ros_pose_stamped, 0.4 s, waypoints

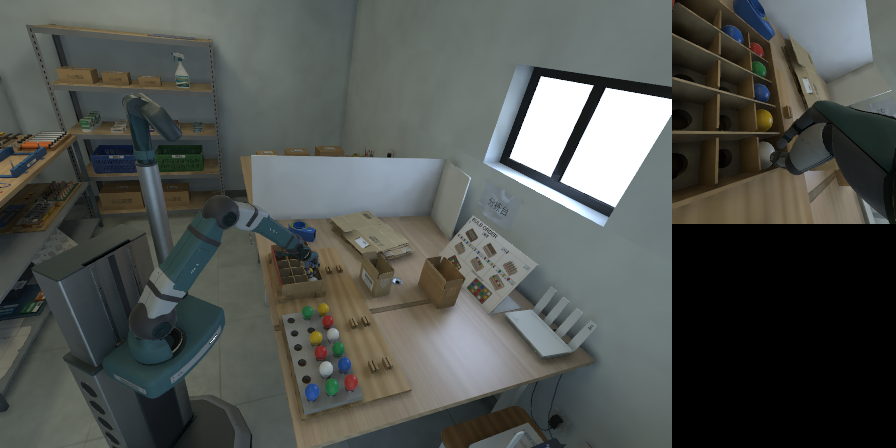R 282 576 868, 22 -2 -98, 9 100 0, 1, tips 15 36 123, 16 59 124, 6 43 71. Base. Camera 692 -426 1761, -27 82 -51, 93 37 10
pose: {position: {x: 0.2818, y: 0.5762, z: 0.8678}, orientation: {x: 0.043, y: 0.993, z: -0.007, w: 0.110}}
gripper: {position: 0.0005}
thumb: {thumb_x: 0.0151, thumb_y: 0.0357, thumb_z: 0.1233}
index: {index_x: 0.0158, index_y: 0.0590, index_z: 0.1245}
middle: {middle_x: 0.0063, middle_y: 0.0434, middle_z: 0.0711}
base: {forward: 0.0000, left: 0.0000, turn_left: 0.000}

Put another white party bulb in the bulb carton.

pose: {position: {x: 0.2817, y: 0.5792, z: 0.8496}, orientation: {x: 0.043, y: 0.993, z: -0.007, w: 0.110}}
gripper: {position: 0.0063}
thumb: {thumb_x: 0.0146, thumb_y: 0.0315, thumb_z: 0.1245}
index: {index_x: 0.0152, index_y: 0.0621, index_z: 0.1255}
middle: {middle_x: 0.0062, middle_y: 0.0434, middle_z: 0.0742}
base: {forward: -0.0001, left: 0.0000, turn_left: 0.000}
